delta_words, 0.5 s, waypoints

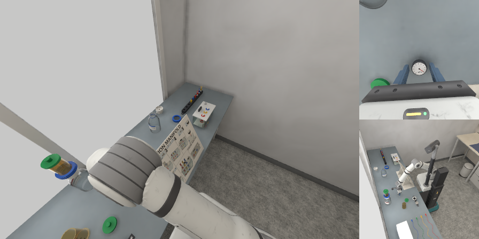R -317 723 189, 0 100 0, 52 0 86, 54. Base. Head 33 46. Camera 755, 0 72 69, 100 0 0

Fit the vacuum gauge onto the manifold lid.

R down 6 tipaway 0 close 17
